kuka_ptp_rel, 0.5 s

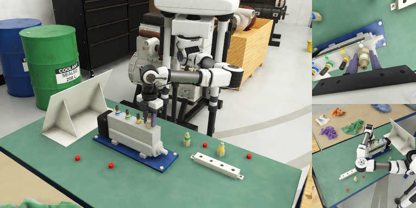R joints -48 91 83 111 86 96 140, 697 -64 181, 0 0 -100, 40 92 0, 32. Torso joints 669. Base. Camera 1612 250 809, -83 -26 -48, -30 95 1

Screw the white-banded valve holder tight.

PTP_REL {A1 0.00, A2 0.00, A3 0.00, A4 0.00, A5 0.00, A6 0.00, A7 -0.07}
GRIP(43.8)
